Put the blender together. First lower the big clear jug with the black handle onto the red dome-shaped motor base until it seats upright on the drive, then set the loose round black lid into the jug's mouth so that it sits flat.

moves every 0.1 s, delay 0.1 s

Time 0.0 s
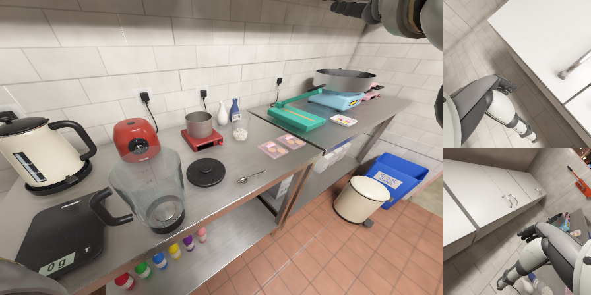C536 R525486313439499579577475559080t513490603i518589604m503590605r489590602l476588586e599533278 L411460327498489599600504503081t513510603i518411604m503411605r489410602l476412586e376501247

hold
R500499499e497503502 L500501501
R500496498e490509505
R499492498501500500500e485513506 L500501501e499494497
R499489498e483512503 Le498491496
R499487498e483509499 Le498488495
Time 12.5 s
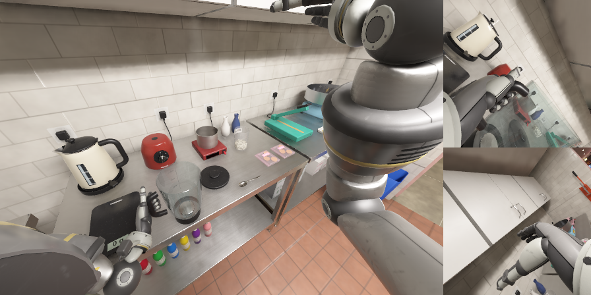C536 R531487338439499579577475559080t513490603i518589604m503590605r489590602l476588586e565569293 L454600323564486575576501435000t554419566i519457564m504459561r490462558l475455567e382565276

L497477507502488501500
L495469511504485501500m500500497r500500498
L491464517504483501500t496498500i500500497l500501499e504496511
L487462522503485500500m500500498e500488509
L483464527502491499500t496498500m500500498r500500499
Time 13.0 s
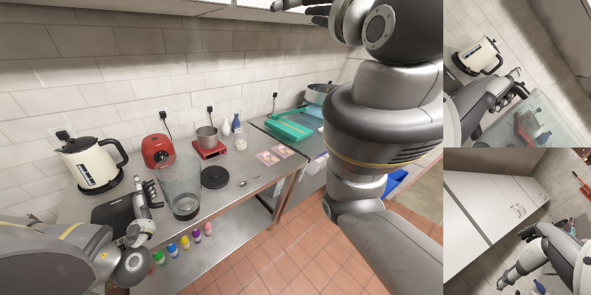C536 R531487338439499579577475559080t513490603i518589604m503590605r489590602l476588586e565569293 L451588328546485587589505454000t553419567i519458564m504461560r490463556l475456566e383564279

L479467530i500500498
L477470532501499499500r500500498
L476472533
L476472533
L476472533
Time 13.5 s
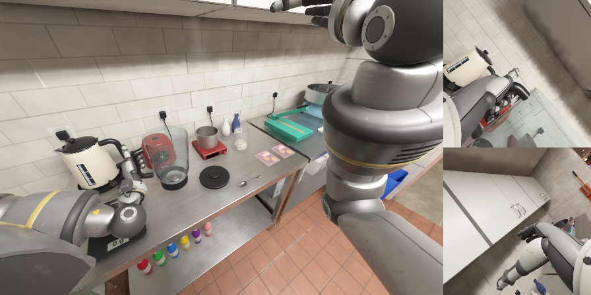C536 R531487338439499579577475559080t513490603i518589604m503590605r489590602l476588586e565569293 L439571345539484591592506462000t550417566i518459564m504461560r490464555l475457565e378551276

L476472533r500500498
L476474534m500499497
L475477535
L474481536
L473485538m500499497
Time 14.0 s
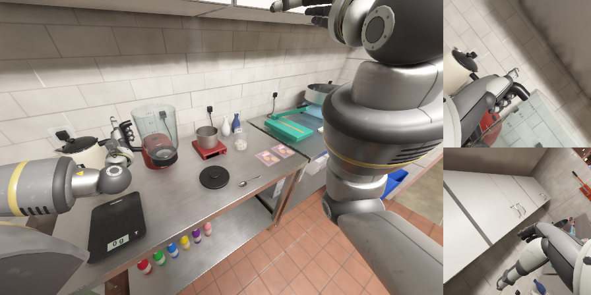C536 R531487338439499579577475559080t513490603i518589604m503590605r489590602l476588586e565569293 L426558363539484591592506462000t550417566i518459564m504462560r490465554l475457565e374542271

L472489539i500500497
L472494539
L472497539m500499497r500500498
L472500540
L473501538
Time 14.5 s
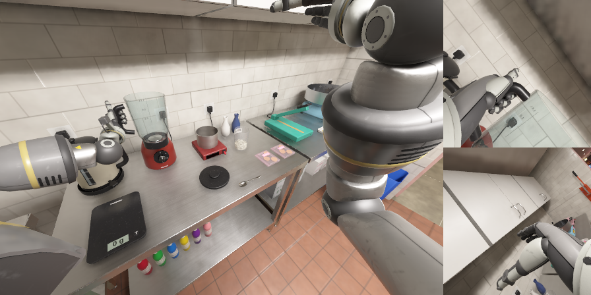C536 R531487338439499579577475559080t513490603i518589604m503590605r489590602l476588586e565569293 L411554384539484591592506461000t550417566i518460563m504462559r490465554l475457565e376543274

L476502535m500499497
L480501528
L486501520i501500497
L492501512m500499497
hold
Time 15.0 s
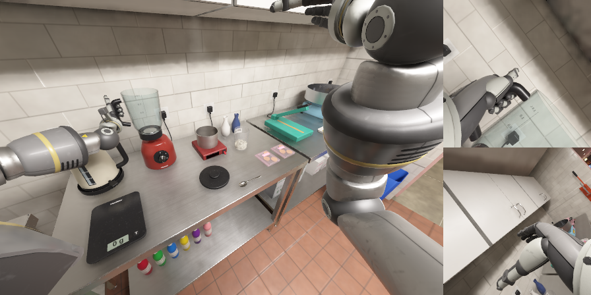C536 R531487338439499579577475559080t513490603i518589604m503590605r489590602l476588586e565569293 L399555401539484591592506461000t550417566i518460563m504463559r490466553l475457565e380547282

L500499500
L500498499t502501500
L500498499500500498500t504503501m500499497r500499498
hold
L500498500501500498500i500500497
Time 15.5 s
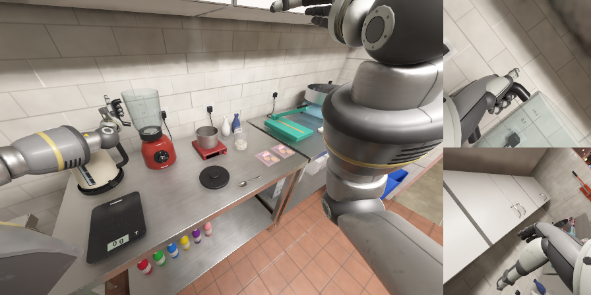C536 R531487338439499579577475559080t513490603i518589604m503590605r489590602l476588586e565569293 L398555402539484591592506461000t551418567i519461563m504463558r490466553l475457565e381547283

Lm500499497
Lt501500500
L501500500m500499498r500500499
L500502500e501498503
L500503501
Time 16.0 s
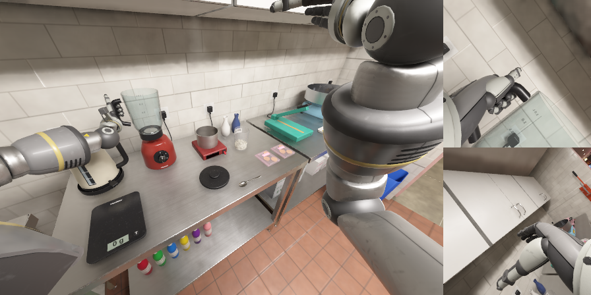C536 R531487338439499579577475559080t513490603i518589604m503590605r489590602l476588586e565569293 L398555403539483591592505462000t554420567i519462562m504464558r490466553l475457565e381548283

L499502502501500499500
L500504502
L500504501i500499498
L500504501
L500504501501500500500
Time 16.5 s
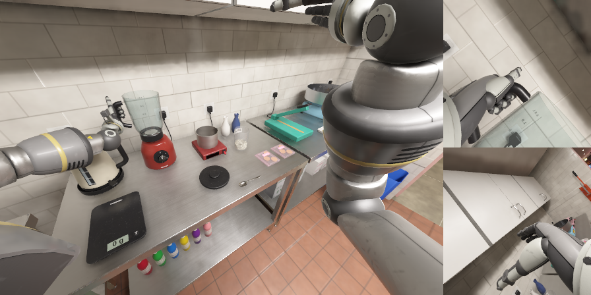C536 R531487338439499579577475559080t513490603i518589604m503590605r489590602l476588586e565569293 L398558404539482590592506462000t555420567i519462562m504464558r490467553l475457565e382548284

L500504501
L500503501
L500503501
L500504500
L500504499
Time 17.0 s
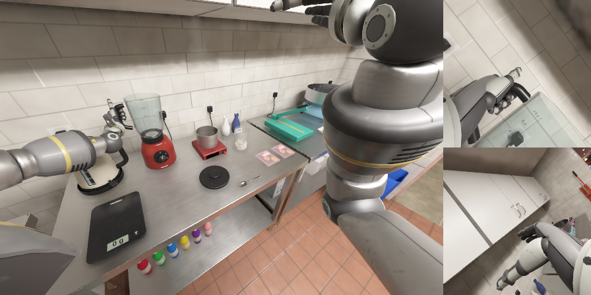C536 R531487338439499579577475559080t513490603i518589604m503590605r489590602l476588586e565569293 L398561404539482590592507462000t555420567i518462562m504464558r490467553l475457565e383549285

L500505499
L501505500
hold
hold
L500499500500500499500
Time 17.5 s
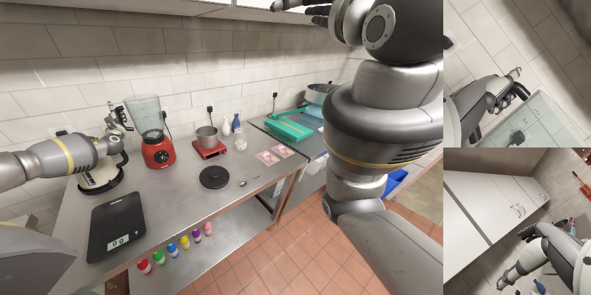C536 R531487338439499579577475559080t513490603i518589604m503590605r489590602l476588586e565569293 L398563404539482590592507462000t555420567i518461561m504464558r490467553l475457565e383550286

hold
L499499500
hold
hold
hold
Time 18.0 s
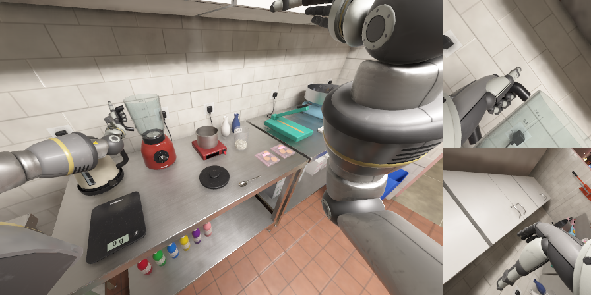C536 R531487338439499579577475559080t513490603i518589604m503590605r489590602l476588586e565569293 L398562404539481590592507462000t555420567i518461561m504464558r490467553l475457565e383550286

L500496500
L501493500
L500491501
L499491501
L498493502
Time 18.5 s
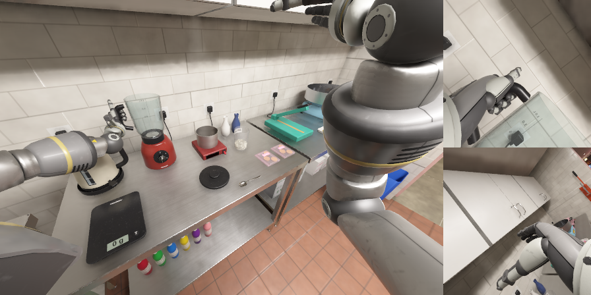C536 R531487338439499579577475559080t513490603i518589604m503590605r489590602l476588586e565569293 L398561405539482590592507462000t554420567i518462562m504464558r490467553l475457565e383550285

L498496504500500499500t498499500
L499500503
L500503501
L500504499t498499500
L500504499
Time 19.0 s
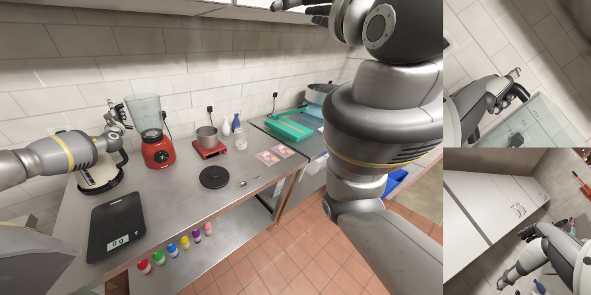C536 R531487338439499579577475559080t513490603i518589604m503590605r489590602l476588586e565569293 L397561406539482590592507462000t553419567i518462562m504464558r490467553l475457565e383550286

Lt499500500
L501502500t502501500
Lt502501500
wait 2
L500499500500500499500
hold
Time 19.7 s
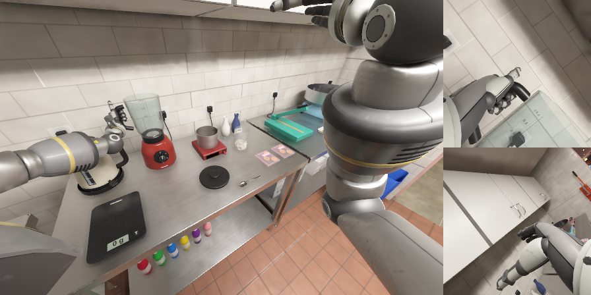C536 R531487338439499579577475559080t513490603i518589604m503590605r489590602l476588586e565569293 L397562406539481590592506462000t554419567i518461562m504464558r490467553l475457565e384550287

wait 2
L501500500500500501500i500499500m500499501r500499501l500500501
Li500496509m500495513r500496514l500496505
Li500484521m500479529r500481530l499492507
Li501476523m500468531r499470532l499490509
Lr499473521l498490506
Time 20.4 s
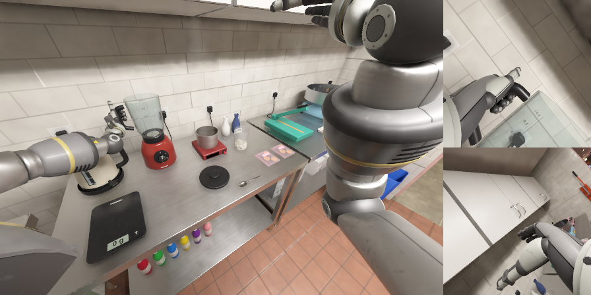C536 R531487338439499579577475559080t513490603i518589604m503590605r489590602l476588586e565569293 L397562406539481590592508462000t554419567i518457572m504459573r490463568l475453570e384551287

Li501488506m500484507r499484507l499493504
Li500492502m500494502r499493502
Li500495501m500497501
L498500497
L494500489
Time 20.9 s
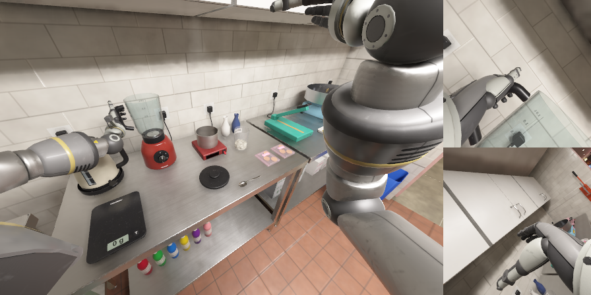C536 R531487338439499579577475559080t513490603i518589604m503590605r489590602l476588586e565569293 L397562406539482590592507461000t554419567i519434588m504430593r489434589l474443577e384551287

L489501479
L483501469
L483499461
L490495455
L501492452
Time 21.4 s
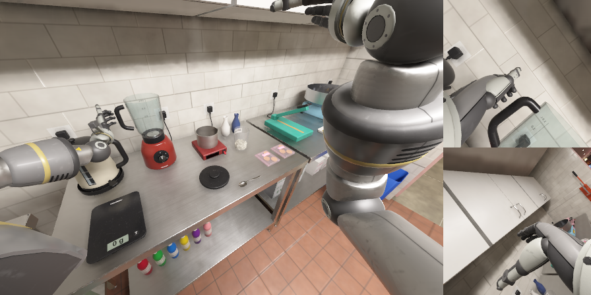C536 R531487338439499579577475559080t513490603i518589604m503590605r489590602l476588586e565569293 L391562393539482590592507462000t554419567i519433588m504429593r489434589l474443577e377545276

L514490454
L522489458
L524488462
L521490468
L515493476
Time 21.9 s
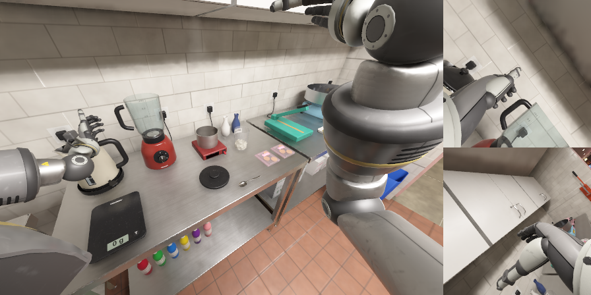C536 R531487338439499579577475559080t513490603i518589604m503590605r489590602l476588586e565569293 L398557369539482590592507462000t554419567i519433588m504429593r489434589l474443577e371534261

L509496485
L504498494
hold
hold
hold
L500500500
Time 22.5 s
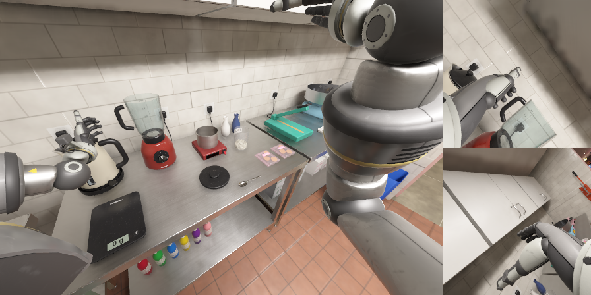C536 R531487338439499579577475559080t513490603i518589604m503590605r489590602l476588586e565569293 L402555362539482590592507462000t554419567i519433588m504429593r489434589l474443577e370530257

Lt504505504i500498504
Lt510526517i499493512m500496504r500498503l500499501
Lt500552531i499485516m500490509r501491508l501493507
Lt472572533i499485511m499484510r501486511l502481512
Lt456566520i499488504m499486507r501483509l502474507
Lt462541507r500485505l502480501
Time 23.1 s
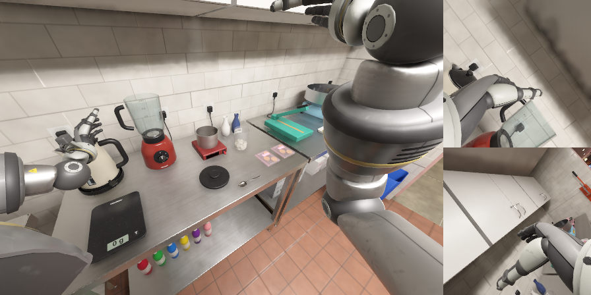C536 R531487338439499579577475559080t513490603i518589604m503590605r489590602l476588586e565569293 L402555362539482590592507462051t547479603i518415605m504415603r489422599l475428588e370530257

Lt479522498i500497500r500491501l502491498
Li500499500
Lt493504499l501498499
L501500501499500499500l501499500
L505502504499501497500
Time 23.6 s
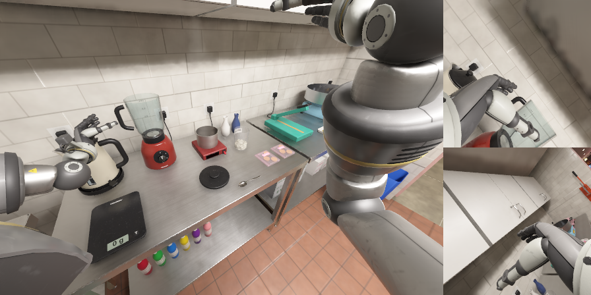C536 R531487338439499579577475559080t513490603i518589604m503590605r489590602l476588586e565569293 L402555362539482590592507462081t515511603i518411604m503410605r489410602l477413586e370530257

L511506508499502492500t499500500l500499500
L517510512498504487500
L524513516497505482500
L530516518496506477500
L537520520494507472500
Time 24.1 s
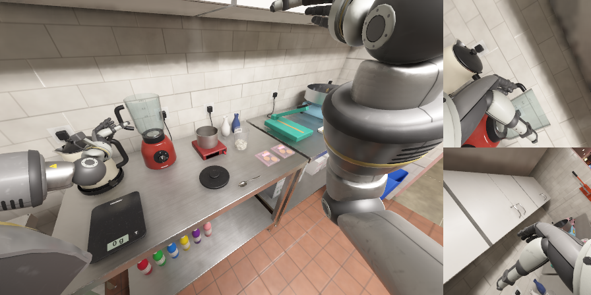C536 R531487338439499579577475559080t513490603i518589604m503590605r489590602l476588586e565569293 L411559368540476588588485456081t513511603i518411604m503410605r489410602l477413586e372535263

L542525520493507467500
L547529518491506463500e515534529
L551532515489505459500e518541526
L553536511486504455500e521545522
L555535507485502452500e525547519
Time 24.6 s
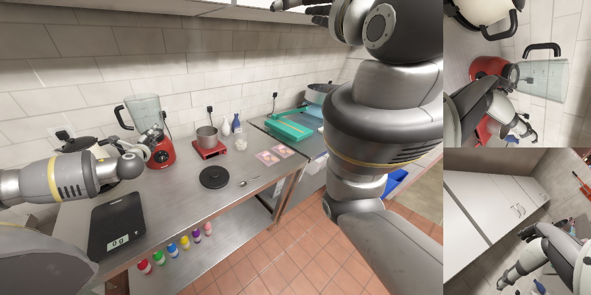C536 R531487338439499579577475559080t513490603i518589604m503590605r489590602l476588586e565569293 L435574377529466589552427455081t513511603i518411604m503410605r489410602l477413586e379552278

L556537502483500450500e528550514
L555537498481499449500e530551508
L553535494479497449500e532550502
L549533490478495449500e533549496
L545530487477494450500e534546490
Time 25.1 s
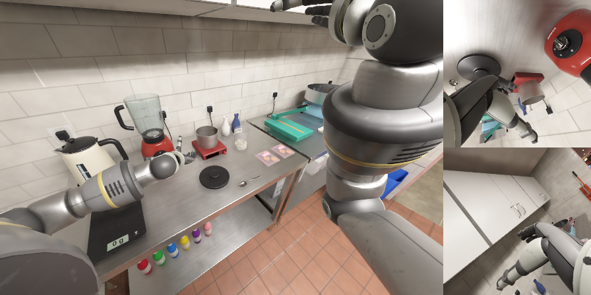C536 R531487338439499579577475559080t513490603i518589604m503590605r489590602l476588586e565569293 L464594377500485599466407486081t513511603i518411604m503410605r489410602l477413586e394579284

L541526485477493452500e534543486
L535522485477491455500e533538483
L529519485478491459500e531533481
L524515486480492463500e529528480
L519513488482492468500e526523480
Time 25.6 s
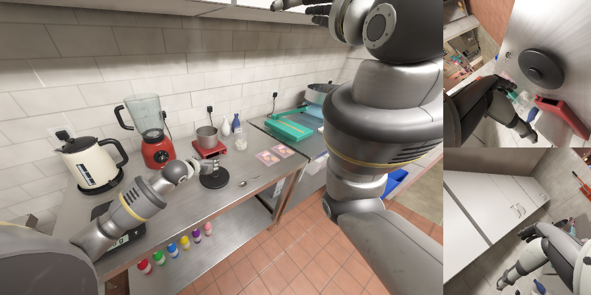C536 R531487338439499579577475559080t513490603i518589604m503590605r489590602l476588586e564569293 L483608369492533594407464505081t513511603i518411604m503410605r489410602l477413586e412601276

L514511490484493473500e522518482
L509508492487494479500e517514485
L506505494491495484500e513510489
L504503496494497490500e508506493
hold
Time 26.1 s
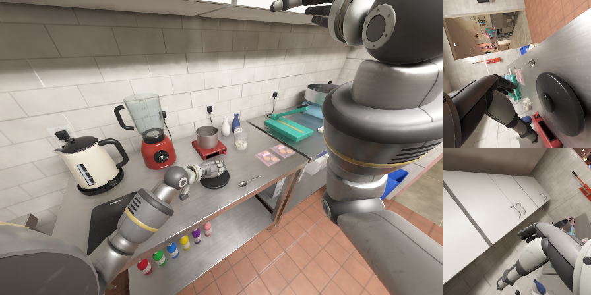C536 R531487338439499579577475559080t513490603i518589604m503590605r489590602l476588586e565569293 L489613364501556583400506497081t513511603i518411604m503410605r489410602l477413586e423610268

hold
L500500500500500500500
hold
Lr500501500l500501500
L500504504t500496501i500504501m500504500r500505500l500503502
L501511510t500495501i500505501m500505500r500506500l500504502
L501518516t500496501i500505501m500505500r500506500l499503502
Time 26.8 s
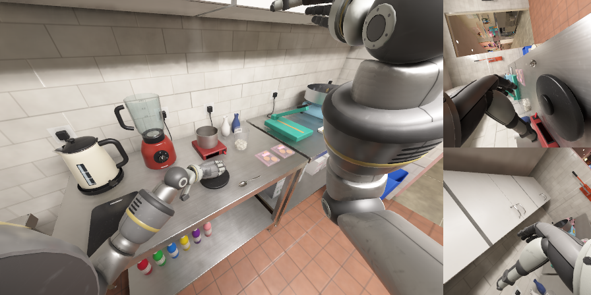C536 R531487338439499579577475559080t513490603i518589604m503590605r489590602l476588586e565569293 L489615365502557582400508497081t513509604i518413605m503413605r489413602l477416588e424611267

L501523520t500495500i500505500m500505500r500504500
L500524517t500495501i500502500m500501500r500503500
L500520512t500494501i500502500m500501500
L500516507t500499500
L500514504t500497500i500503500m500502500
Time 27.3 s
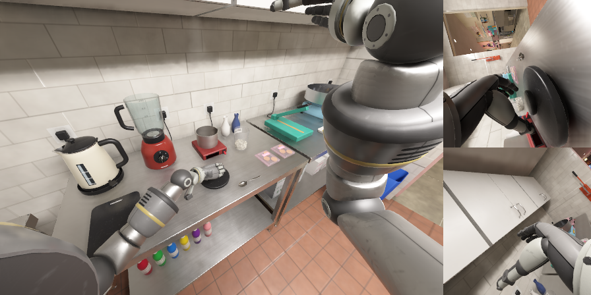C536 R531487338439499579577475559080t513490603i518589604m503590605r489590602l476588586e565569293 L489626373502557582400508496070t513501605i518419605m503417605r490419602l476419590e426609272

L500510503t500502499i500501500
Li500499500
hold
L500500499i500499500
Lt500498500r500501500l500501500
Lt500495500i500504500m500504500r500505500l500504501
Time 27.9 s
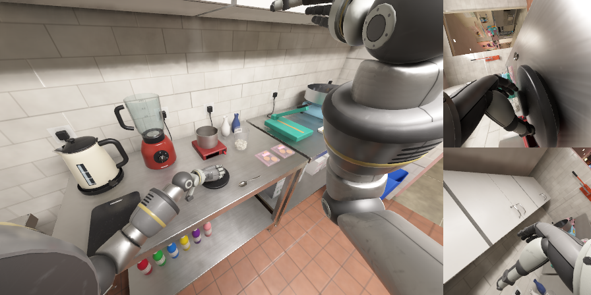C536 R531487338439499579577475559080t513490603i518589604m503590605r489590602l476588586e565569293 L489629374502557582400508497071t513503604i518419605m503419605r490419602l476419590e426609272

Lt500492500i500507500m500508500r500508500l500506502
Lt500490500i500510500m500510500r500510500l500507501
Lt500489500i500510500m500511500r500511500l500507500
Lt500488500i500511500m500511500r500511500l500507499
Lt500492500i500504500m500511500r500511500
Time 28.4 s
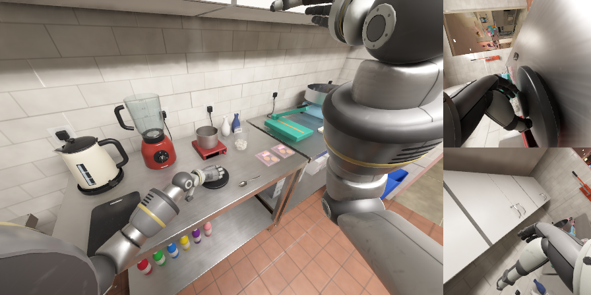C536 R531487338439499579577475559080t513490603i518589604m503590605r489590602l476588586e565569293 L489630374502557582400508497050t513492604i518429605m503429605r490430602l477431593e426609272

Lt500494500m500499500r500502500l499500499
Lt501483497i499509499m500499499
Lt502473494i499516498m500502499
Lt502472493i499518498m500505499
Lt502472493i500523497m500506499r500501500
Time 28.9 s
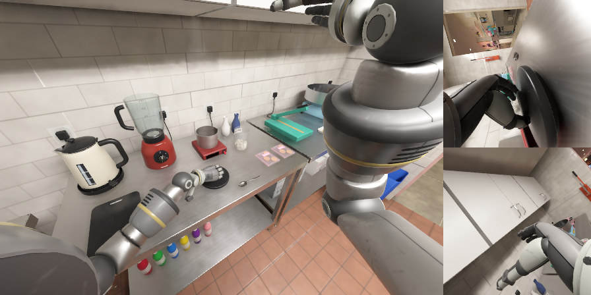C536 R531487338439499579577475559080t513490603i518589604m503590605r489590602l476588586e565569293 L489630374502558582400508497042t513486604i518428605m503436605r490436602l477434592e426609272

Li500526496m500505499r500503500l500503500
Lr500504500l500504500
hold
hold
L500494500
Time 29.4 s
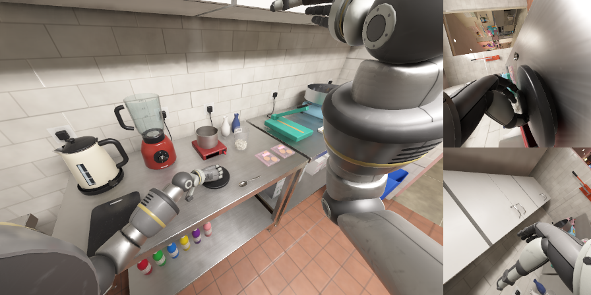C536 R531487338439499579577475559080t513490603i518589604m503590605r489590602l476588586e565569293 L489629374502557582400508496037t512484604i519427606m503443603r490440602l476438592e426609272

L500484500
L500469501t504474493i498526496e502499504
L500457501
L499450501
L495447502
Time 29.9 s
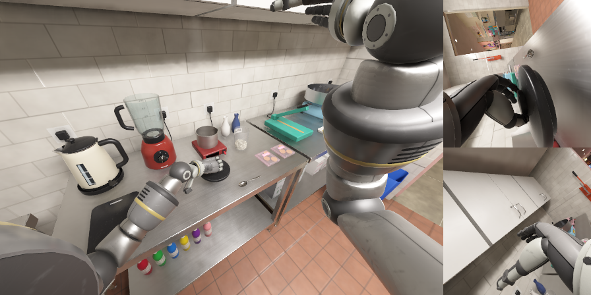C536 R531487338439499579577475559080t513490603i518589604m503590605r489590602l476588586e564569293 L489615374502558582400508497037t512484604i519427606m503443603r490440602l476438592e426608274

L491447504e495488519
L487448506t505474492e494486520
L483449508
L479450509
L478451510
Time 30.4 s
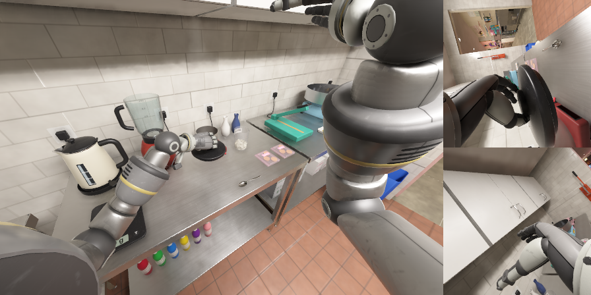C536 R531487338439499579577475559080t513490603i518589604m503590605r489590602l476588586e564569293 L483587377502557582400508496037t513484604i519426606m503443603r490440602l476438592e422601285

L477451510
L477452510e492476522
L477452510e495475521
L478452511
L477451511
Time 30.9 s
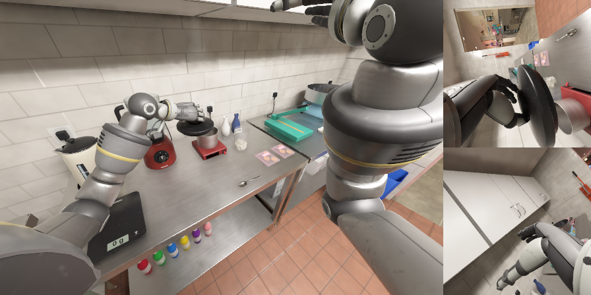C536 R531487338439499579577475559080t513490603i518589604m503590605r489590602l476588586e565569293 L471561383502558582400508497037t514484604i519426606m503443603r490440602l476438592e417588297

L474454511
L470458514
L464466517
L458474519
L453484520e492481505
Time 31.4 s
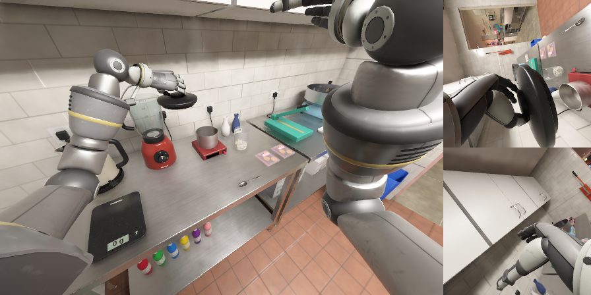C536 R531487338439499579577475559080t513490603i518589604m503590605r489590602l476588586e565570293 L454539390502558582400508497037t514484604i519426606m503443603r490440602l476438592e412572306

L451494521
L451500522
L450501522
L452502521
L456503520
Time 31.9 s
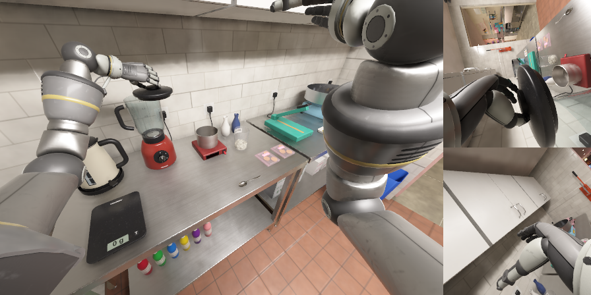C536 R531487338439499579577475559080t513490603i518589604m503590605r489590602l476588586e565569293 L427537402502558582400508497037t514484604i519426606m503443603r490440602l476438592e408561308

L465502516
L474501511
L485501506
L494500502
hold
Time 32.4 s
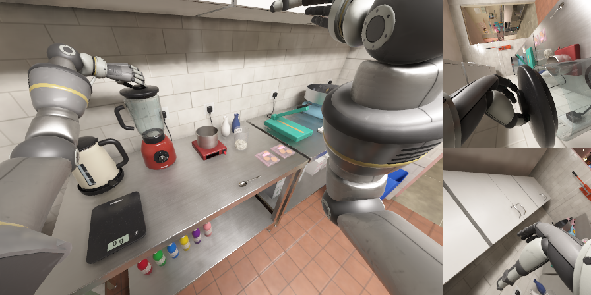C536 R531487338439499579577475559080t513490603i518589604m503590605r489590602l476588586e565569293 L413538408502558582400508497037t514484604i519426606m503443603r490440602l476438592e407552310

L500500500
hold
L500502500
L500503500
L499505500500500499500
L499505500
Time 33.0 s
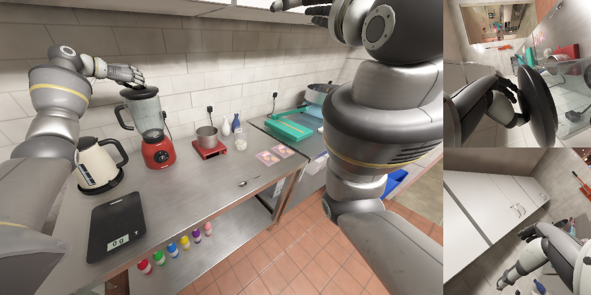C536 R531487338439499579577475559080t513490603i518589604m503590605r489590602l476588586e565569293 L413538408502558582400508497037t514484604i519426606m503443603r490440602l476438592e407552310

L499506500t504475492i498527495
L499506500500500499500
L500506500
L500505500
L500505500
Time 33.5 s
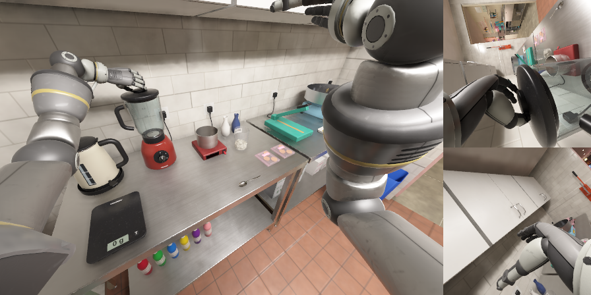C536 R531487338439499579577475559080t513490603i518589604m503590605r489590602l476588586e565569293 L412542408503558582401509496037t515484604i518427605m503443603r490440602l476438592e407554310

L500505500
L500506500
L500506500
L500504500
L500503500500500500500
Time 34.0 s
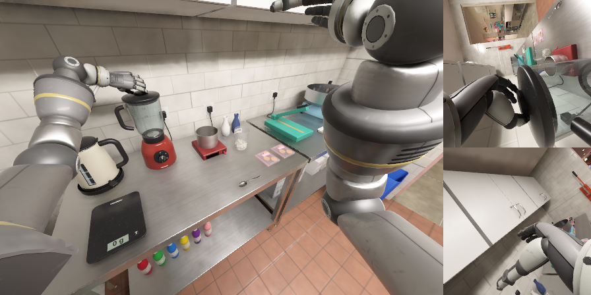C536 R531487338439499579577475559080t513490603i518589604m503590605r489590602l476588586e565569293 L412544408503557582401509497037t513484604i518427605m503443603r490440602l476438592e407556309

hold
hold
L500500500500500500500
hold
hold
hold
L500500500
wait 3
Lt504477494i499524497
Lt502489498i499511500
Lt500501500i499500500
Li500499500m500499500r500499500l500499500
hold
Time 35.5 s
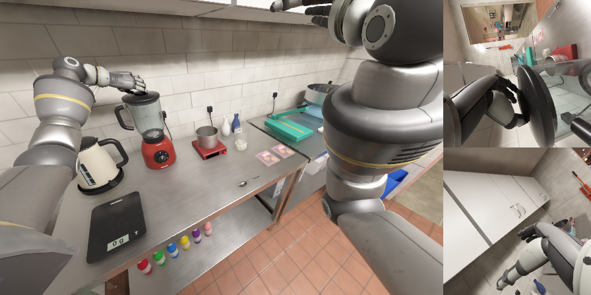C536 R531487338439499579577475559080t513490603i518589604m503590605r489590602l476588586e565569293 L412544408503557582400509497039t513486604i518425605m503443603r490440602l476438592e407556309

Lt501500500m500498500r500498500l500498500
Lt500501500i500499500m500497500r500497500l500497500
Lt500506500i500495500m500493501r500493500l500494500
Lt500512500i500490500m500486502r500487500l501490500
Lt500513500m500484501r500486500l501489499
Lt500512500i499493498m500485500r500487500l501490498
